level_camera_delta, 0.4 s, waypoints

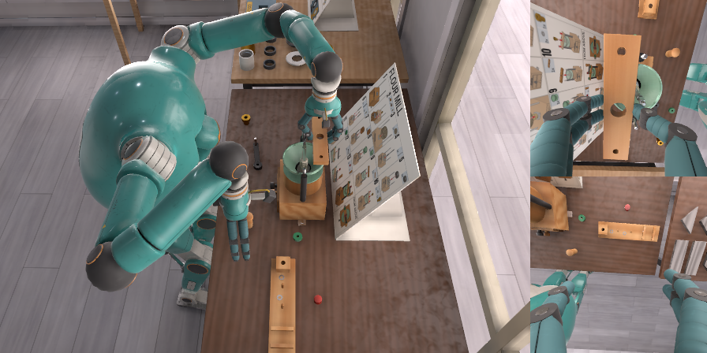R -88 881 548, 0 100 0, 8 0 -100, 124, tips 0 -71 146, 12 70 146, -12 70 147. L 118 929 868, -1 100 0, -100 -1 4, 34, tips 0 26 145, 12 -26 146, -12 -26 146. Base. Camera 1221, -3 79 62, 100 3 0

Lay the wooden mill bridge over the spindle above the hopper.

R500500500500500500501t500500500i500499500m500500500 L467507502499500498485t500481493i500516495m500515495 B500500500
